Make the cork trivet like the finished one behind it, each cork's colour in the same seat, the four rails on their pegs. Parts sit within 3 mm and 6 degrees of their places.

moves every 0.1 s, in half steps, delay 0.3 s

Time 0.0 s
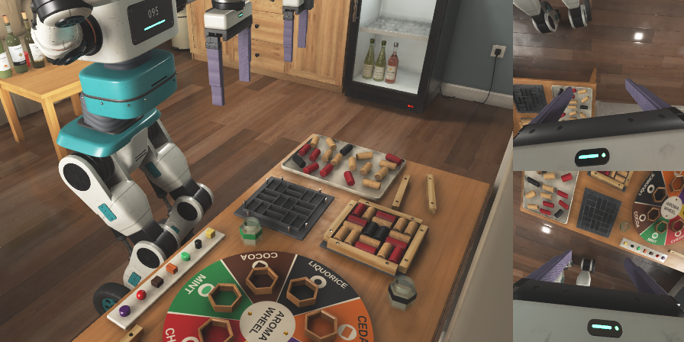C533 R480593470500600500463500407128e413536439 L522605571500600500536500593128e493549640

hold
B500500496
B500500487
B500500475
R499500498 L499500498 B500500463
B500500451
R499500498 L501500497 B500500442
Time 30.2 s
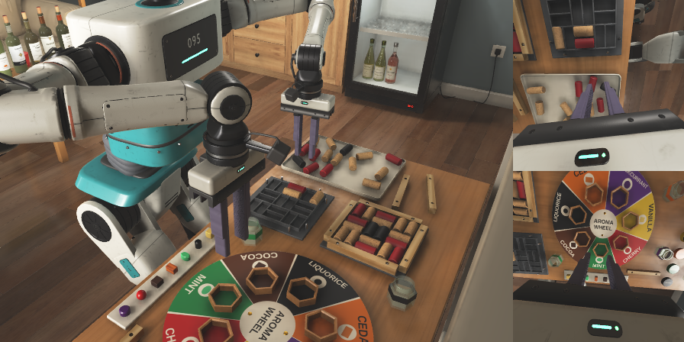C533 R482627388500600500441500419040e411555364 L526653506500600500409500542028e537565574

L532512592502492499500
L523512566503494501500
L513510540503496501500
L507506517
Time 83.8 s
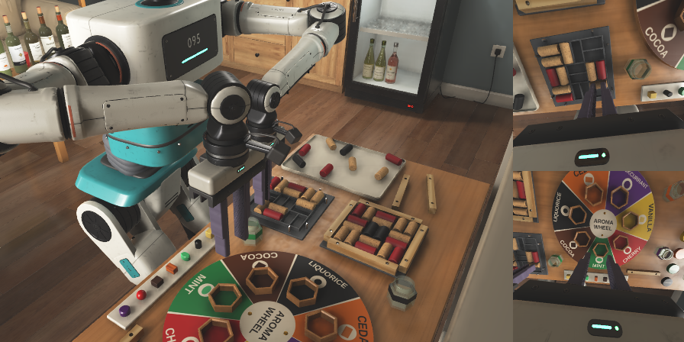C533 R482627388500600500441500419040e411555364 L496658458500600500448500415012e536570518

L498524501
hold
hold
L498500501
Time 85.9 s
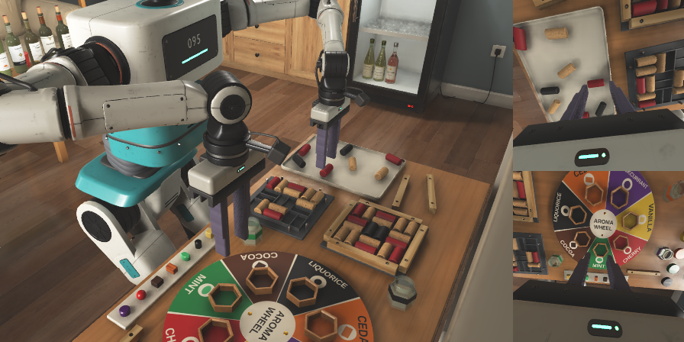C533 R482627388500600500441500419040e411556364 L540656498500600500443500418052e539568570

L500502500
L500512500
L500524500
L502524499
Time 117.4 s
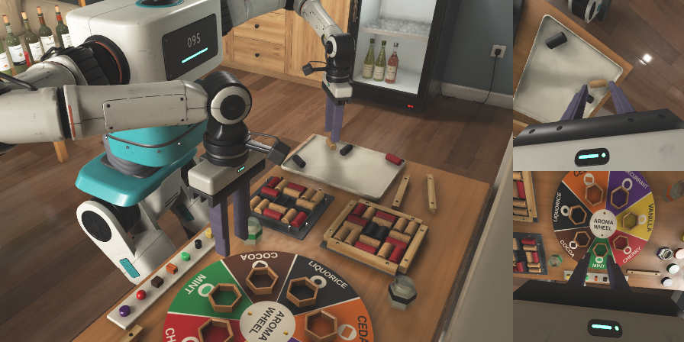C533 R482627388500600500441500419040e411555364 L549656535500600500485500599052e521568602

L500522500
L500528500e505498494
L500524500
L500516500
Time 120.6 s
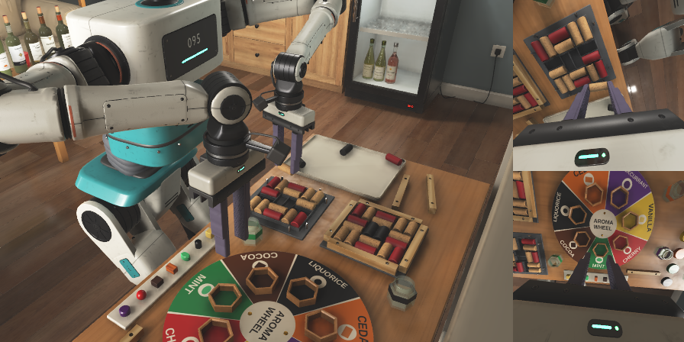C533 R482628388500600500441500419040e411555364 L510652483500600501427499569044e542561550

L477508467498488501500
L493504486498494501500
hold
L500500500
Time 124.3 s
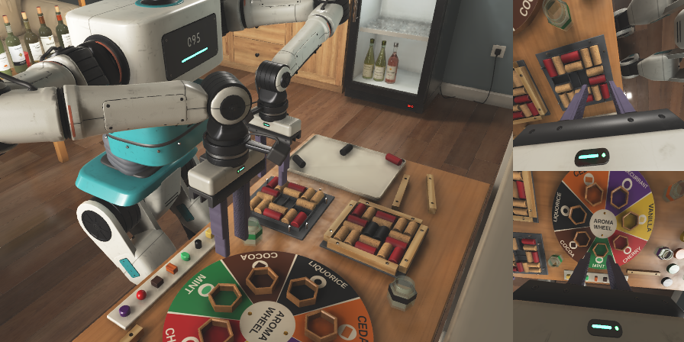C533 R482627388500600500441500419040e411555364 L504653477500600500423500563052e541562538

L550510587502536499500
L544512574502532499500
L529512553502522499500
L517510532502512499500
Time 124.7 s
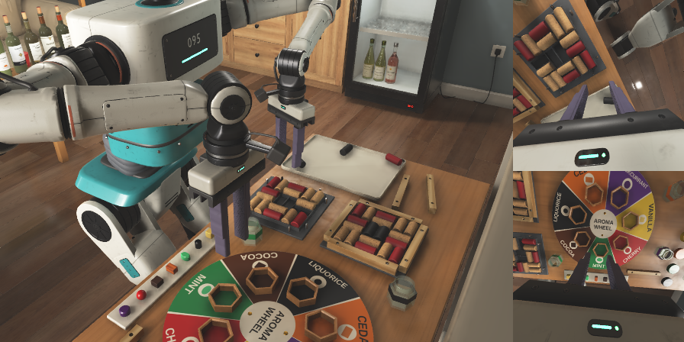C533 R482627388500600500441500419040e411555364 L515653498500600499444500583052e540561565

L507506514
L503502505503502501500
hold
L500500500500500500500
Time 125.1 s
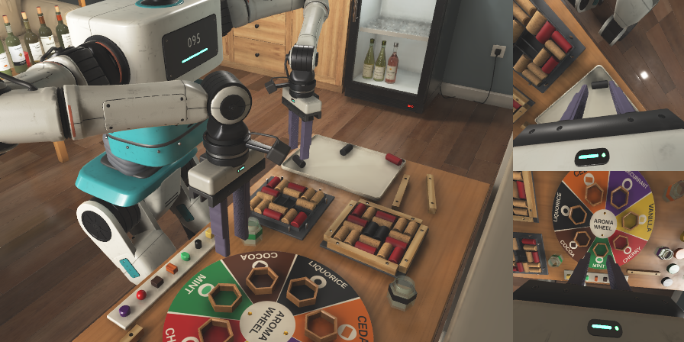C533 R482627388500600500441500419040e411555364 L522656510500600499459501591052e535564581

hold
L499502498
L499512498
L500522500e504502495
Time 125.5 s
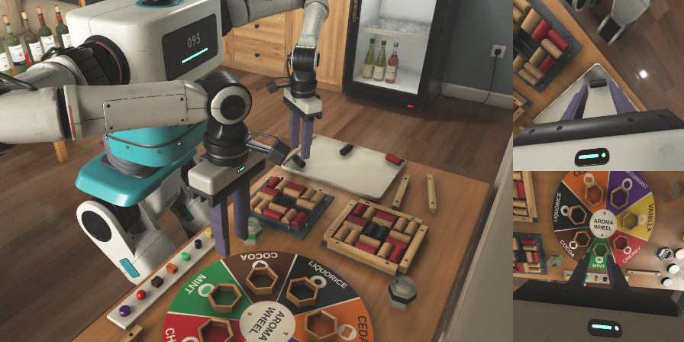C533 R482627388500600500441500419040e411555364 L523656511500600500460500592052e534564581

L500524500
L502518499
L500510500
hold
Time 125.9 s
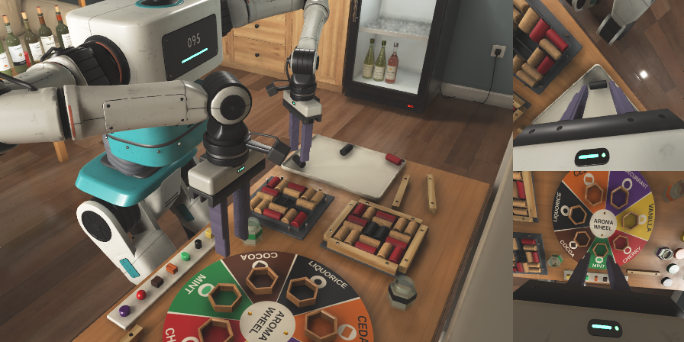C533 R482628388500600500441500419040e411555364 L522659511500600500460500592052e535564580

L500500500
L500500500500500500485
hold
hold
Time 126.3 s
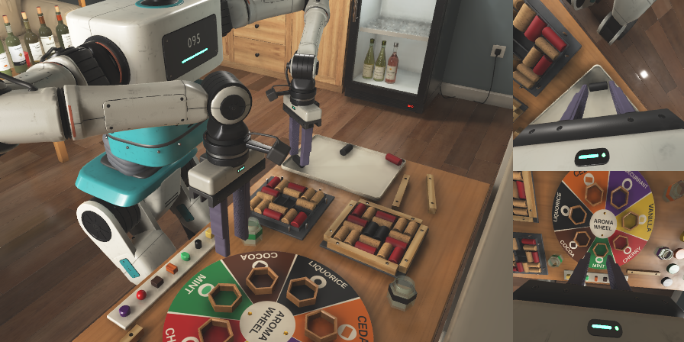C533 R482627388500600500441500419040e411555364 L523661511500600500460500592052e535565579

hold
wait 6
L500482500
L501464497
L497462488500506500500
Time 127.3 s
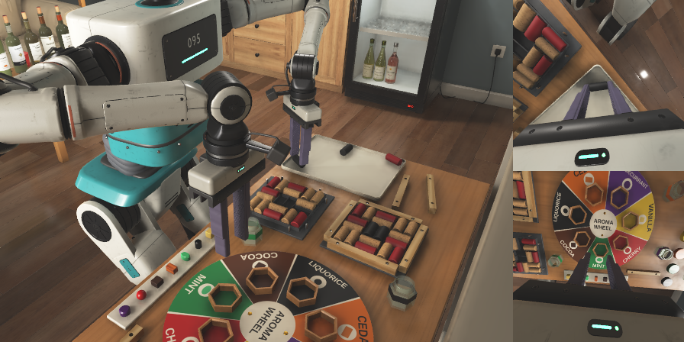C533 R482627388500600500441500419040e411555364 L523661511500600500460500592044e535565579

L490470475500516500500
L485476452500530500500
L477484431500542500500
L472492413500552500500e527486397
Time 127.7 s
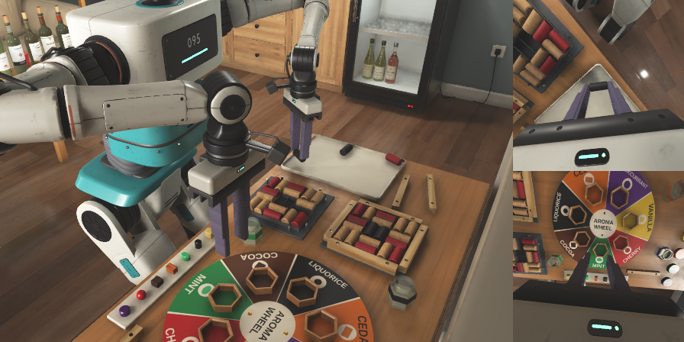C533 R482627388500600500441500419040e411555364 L522655510500600500462500592044e535563580

L470496402500558500500e520488384
L466500397498562501500e512496386
L467504399497562499500
L470510409497554499500
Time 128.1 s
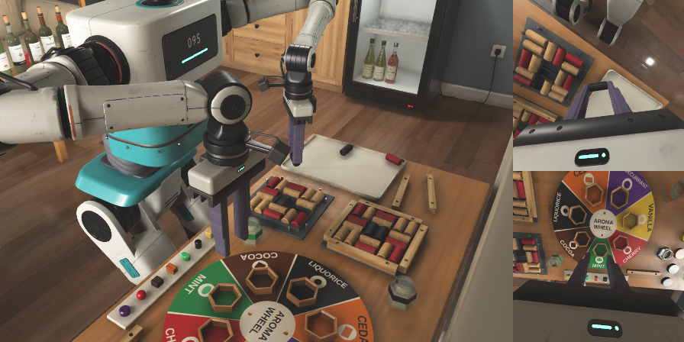C533 R482627388500600500441500419040e411555364 L518651495500600500491500600044e540560563

L474512423498546501500
L482512445498534501500
L489508466497520499500
L497504485497508499500
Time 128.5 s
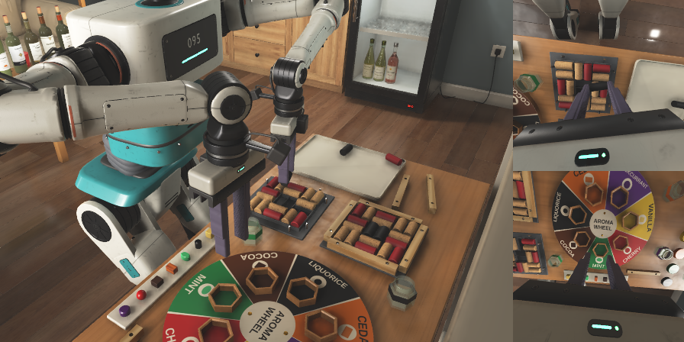C533 R482628388500600500441500419040e411555364 L510652474500600501536499593044e541560538

L499502496500502500500
L500500500
hold
hold
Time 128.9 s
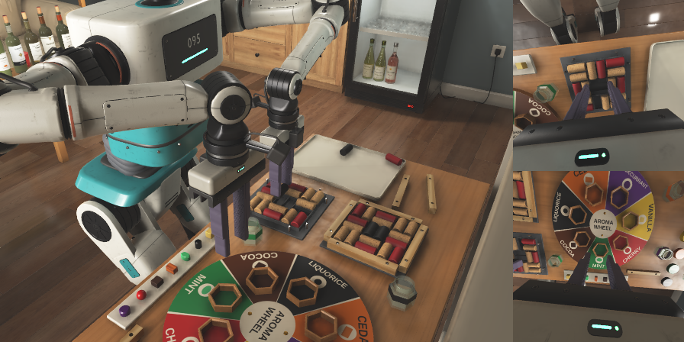C533 R482627388500600500441500419040e411555364 L508654465500600500552500585044e540563529

hold
L501512502
L501522502
L501522502
L500518500
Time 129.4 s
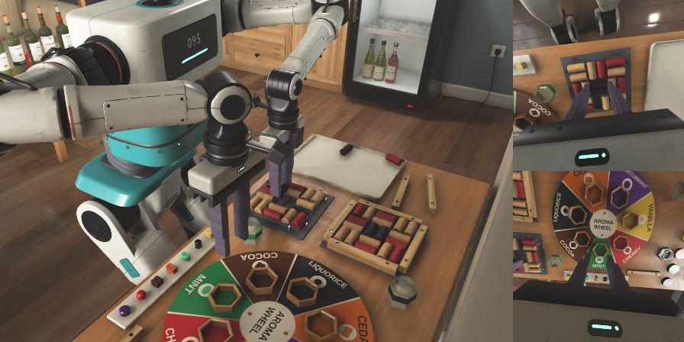C533 R482627388500600500441500419040e411555364 L508654465500600500552500585044e539563529

L500512500
L502506499
hold
L500502500
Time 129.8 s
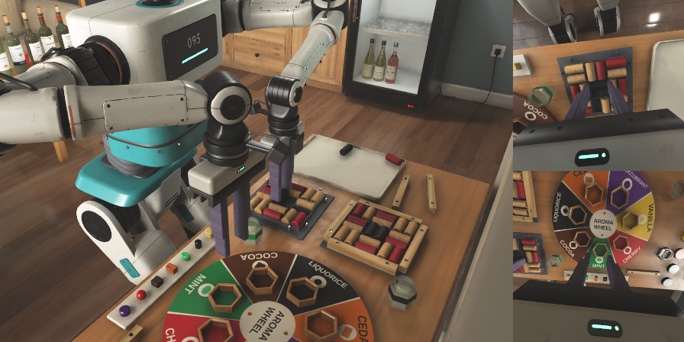C533 R482627388500600500441500419040e411555364 L508659465500600500552500585044e540566528

hold
hold
L500500500500500500510
L500500500500500500508
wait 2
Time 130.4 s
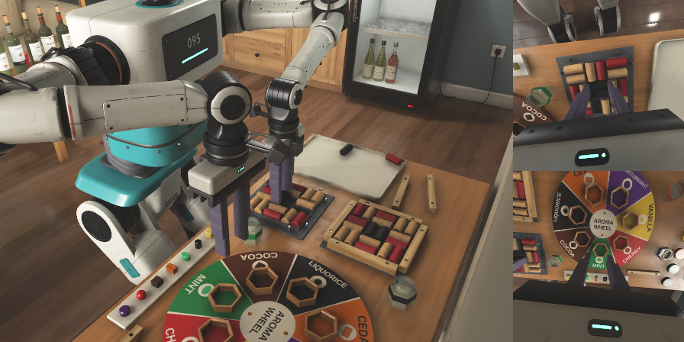C533 R482627388500600500441500419040e411555364 L508660465500600500552500585044e540566528

hold
hold
hold
hold
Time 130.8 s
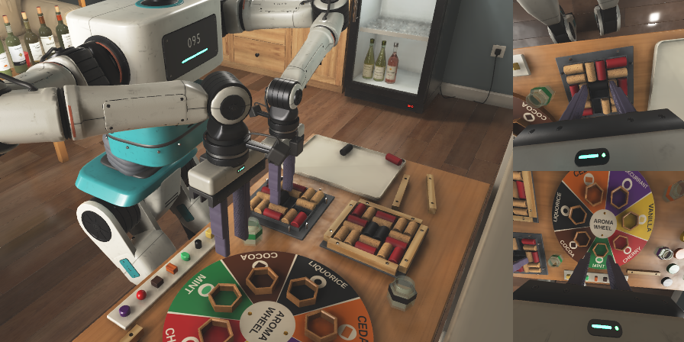C533 R482627388500600500441500419040e411555364 L508660465500600500552500585052e540566528

hold
L500492500
L498486501500500500460
L500488500
hold
L500498500
hold
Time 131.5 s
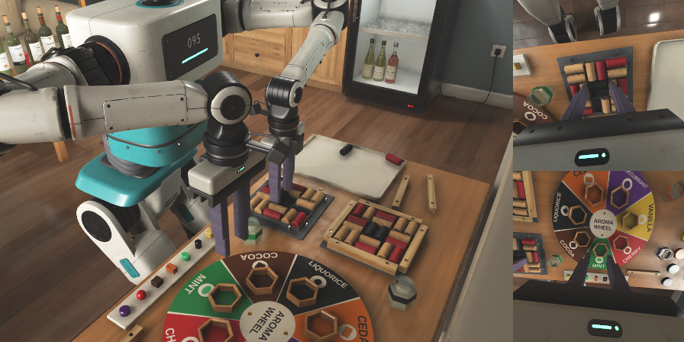C533 R482627388500600500441500419040e411555364 L508658465500600500552500585052e540565529

hold
hold
hold
L500502500
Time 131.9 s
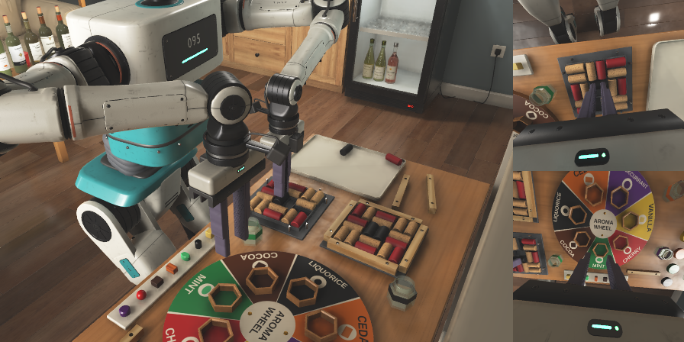C533 R482627388500600500441500419040e411555364 L508657465500600500552500585012e540565529

L500508500
L500516500
L500520500
L502524499
L503528501
L503524501
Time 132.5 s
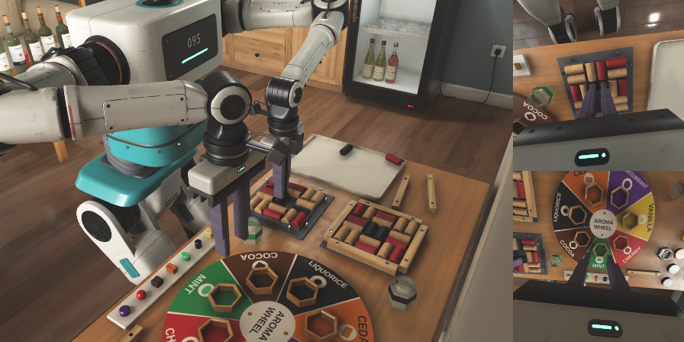C533 R482627388500600500441500419040e411555364 L508659465500600500552500585012e540565528

hold
L503526501
hold
hold
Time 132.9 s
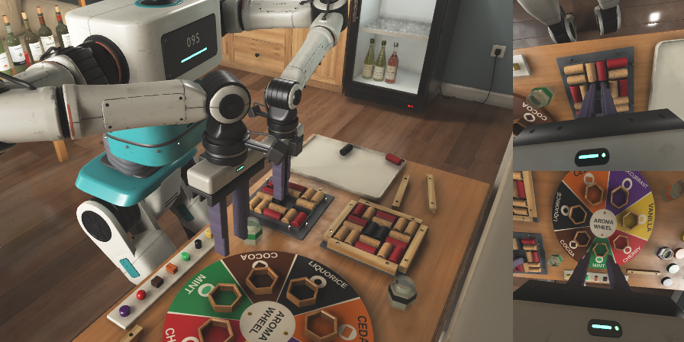C533 R482627388500600500441500419040e411555364 L508660465500600500552500585012e540566528

L503500501e499494498
L504478502500500500540e499478506
L512468507499496498500
L525470515499490498500
L550480527500480500500
L571488541501470502500
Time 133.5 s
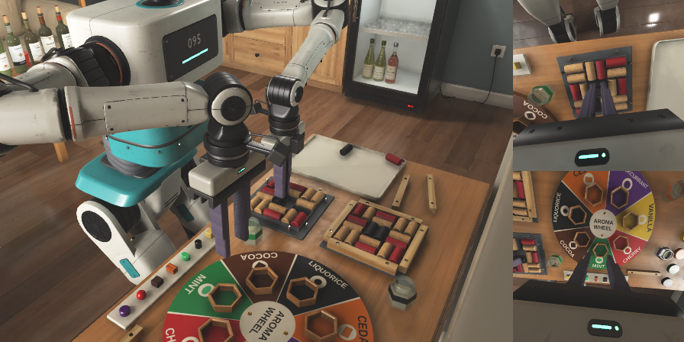C533 R482628388500600500441500419040e411556364 L509656466500600500551500586012e540563530

L588494551500464500500
L602498557500460500500
L607500560500456500500
L607500560500456500500e496498568
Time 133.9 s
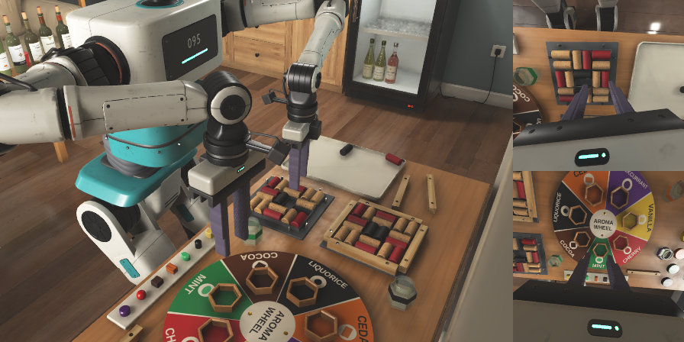C533 R482627388500600500441500419040e411555364 L521653473500600500535500594052e541561539

L605500559502458499500
L605500559502458499500
L605502562500456500500
L607502560499456498500
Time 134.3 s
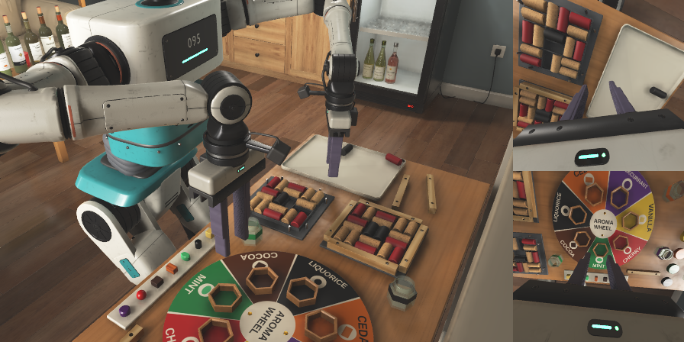C533 R482627388500600500441500419040e411555364 L544653486500600500503500600052e541562556

L605502559501458497500
L603504558502458499500
L594510552502462499500
L581512544501468497500e503508491
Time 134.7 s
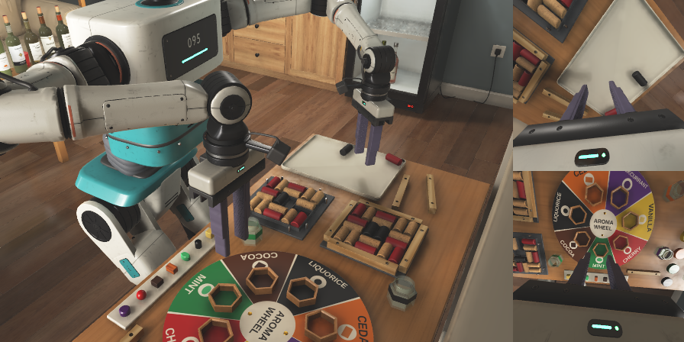C533 R482627388500600500441500419040e411555364 L568653499500600499470501595052e540564566

L557512531501478497500
L534508518502486499500
L514504507
L506500501499498498500
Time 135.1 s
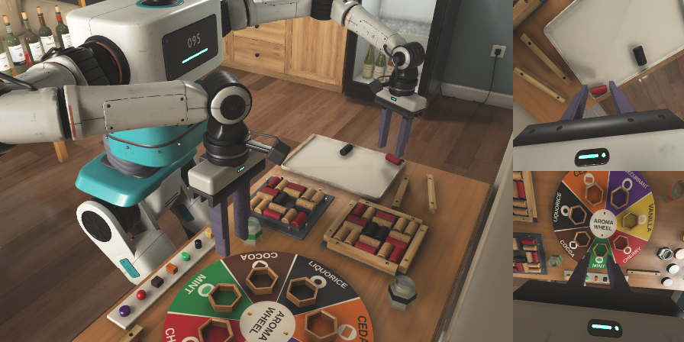C533 R482628388500600500441500419040e411555364 L588655511500600500444500583052e540567565

L500500500
hold
L500502500
L500514500
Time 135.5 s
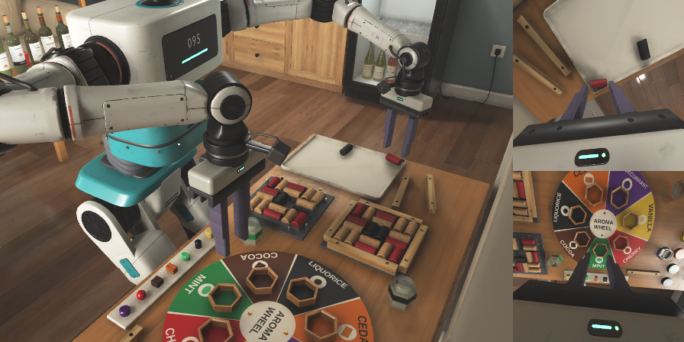C533 R482627388500600500441500419040e411555364 L590656512500600500442500581052e540568564

L500528500500502500500
L500528500
L500522500
hold
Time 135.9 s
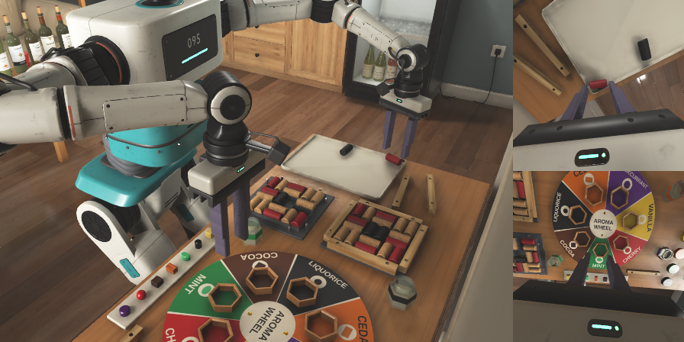C533 R482627388500600500441500419040e411555364 L590658512500600500442500581052e540568565

L500504500
hold
L500500500500500500485
hold
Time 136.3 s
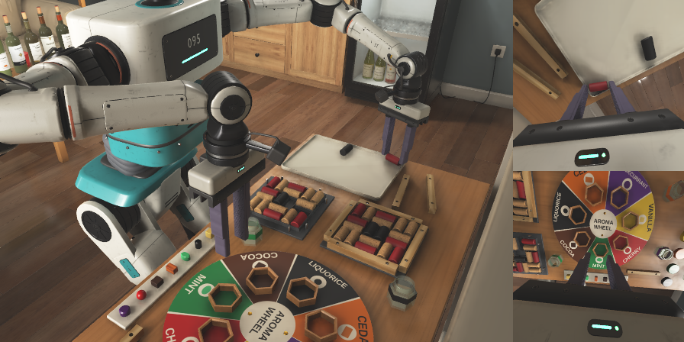C533 R482627388500600500441500419040e411555364 L590662512500600500442500582052e541571564

hold
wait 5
L500482500
L499464498
L490462492500498500500
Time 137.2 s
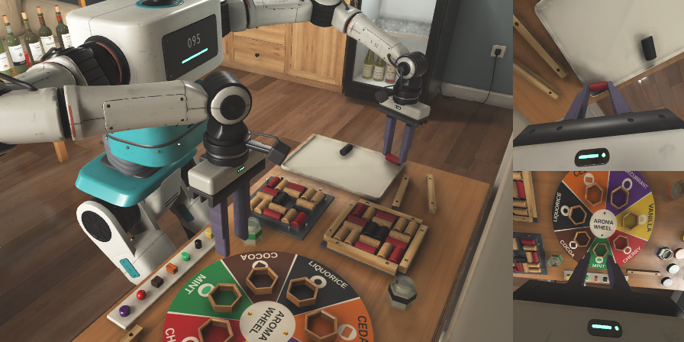C533 R482627388500600500441500419040e411555364 L590662512500600500442500582044e541571564

L476470483501496502500
L457478466501494502500
L439484450500490500500
L422490439500486500500e501480487
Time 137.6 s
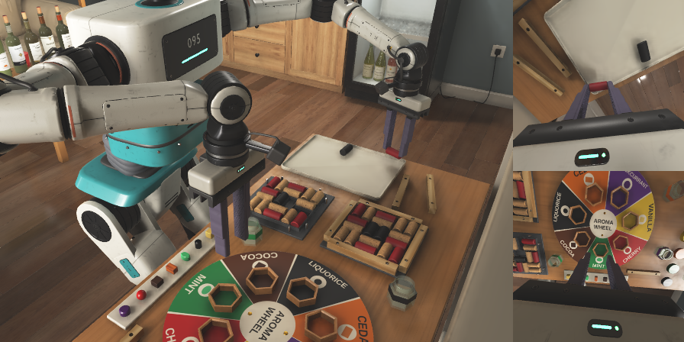C533 R482627388500600500441500419040e411555364 L588655511500600500442500581044e540568565

L414496430500486500500e504480473
L409500427500486500500
L409500427498484501500
L409500427499484503500
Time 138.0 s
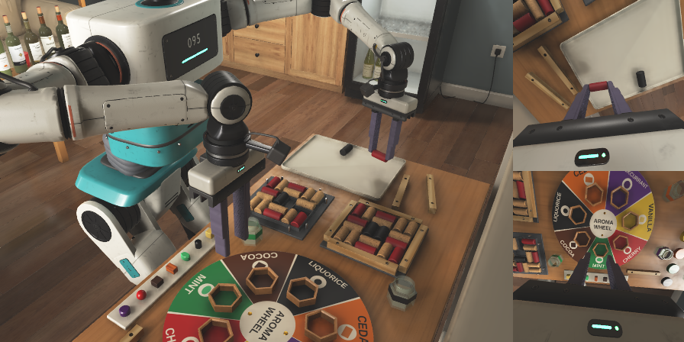C533 R482627388500600500441500419040e411555364 L574652499501600500435500576044e540564564

L410500426499486503500
L409500424500486500500e501490434
L409500427500484500500e498490429
L409502427498484501500e494492427
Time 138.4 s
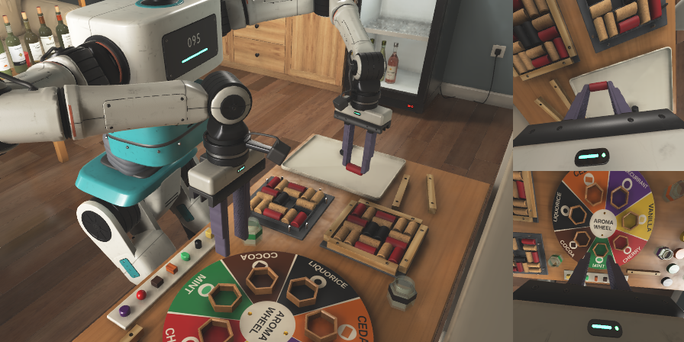C533 R482627388500600500441500419040e411555364 L554652483500600500427500568044e541562555

L412506427498484501500
L419510434498486501500
L431512445498488501500
L451510461498492501500
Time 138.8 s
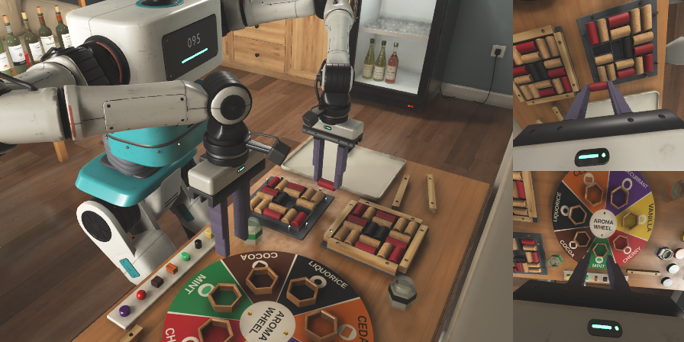C533 R482628388500600500441500419040e411555364 L534652466500600500419500559044e541560539

L471508476500496500500
L488506489
L498502497
L500500500498500501500
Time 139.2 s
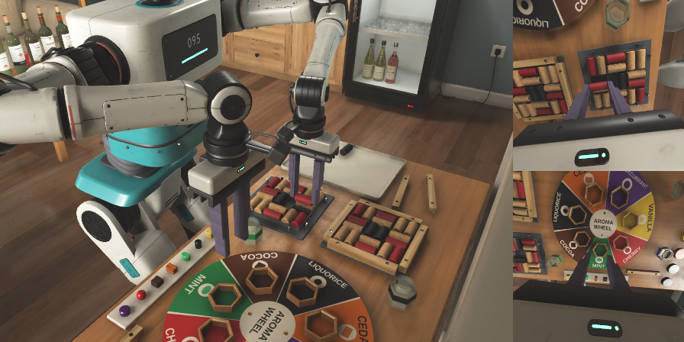C533 R482627388500600500441500419040e411555364 L520655456500600500415500553044e538561524

hold
L500502500
L500510500
L500520500
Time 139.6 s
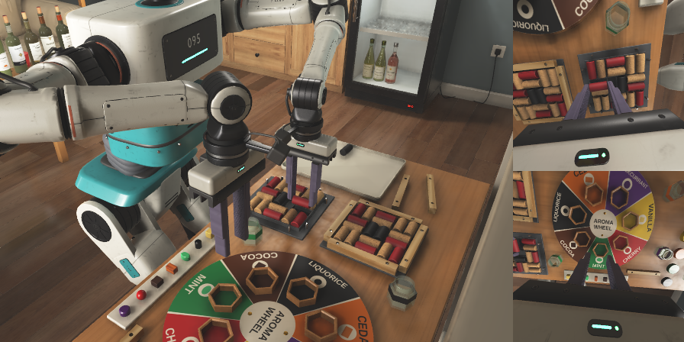C533 R482627388500600500441500419040e411555364 L519655455500600500415500552044e538561523

L500524500
L500522500
L500524500
L500526500
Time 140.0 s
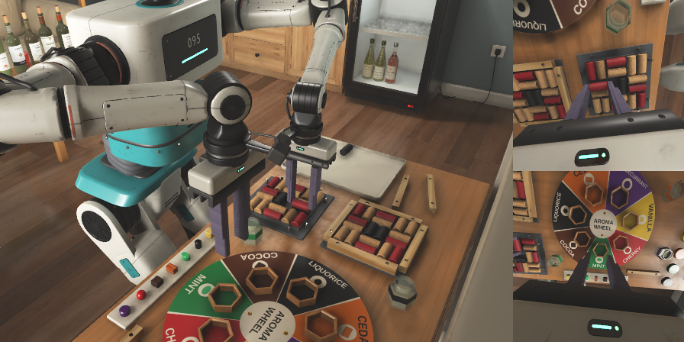C533 R482627388500600500441500419040e411555364 L519658455500600500415500552044e538563522

L500528500
L500530500
hold
L501524502
